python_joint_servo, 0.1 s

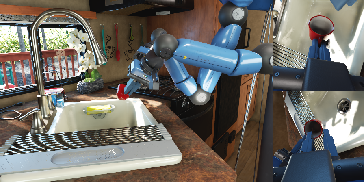R joints 53 14 138 35 -111 48, 426 -480 175, 73 -8 -68, -67 -28 -69, 22. L joints -49 60 45 28 -70 -83, 505 -433 142, 2 -70 -72, -75 46 -47, 5. Torso joints 655. Camera 1082 91 339, -74 -62 -25, -64 77 -2
right.servo_j([0.932, 0.237, 2.405, 0.611, -1.930, 0.830])
right.gripper.move(0.022)
left.servo_j([-0.862, 1.041, 0.787, 0.490, -1.223, -1.444])
left.gripper.move(0.005)
torso.move(0.655)

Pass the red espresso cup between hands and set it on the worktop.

right.servo_j([0.938, 0.242, 2.412, 0.619, -1.942, 0.834])
left.servo_j([-0.862, 0.876, 1.068, 0.518, -1.304, -1.280])
left.gripper.move(0.000)
